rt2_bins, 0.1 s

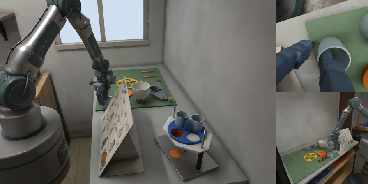R 350 379 54, 0 0 -100, 53 85 0, 21. Base. Camera 406 -735 733, 12 86 -49, 99 -15 -1

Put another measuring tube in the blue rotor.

0 128 128 128 128 128 128 238 128 128 128
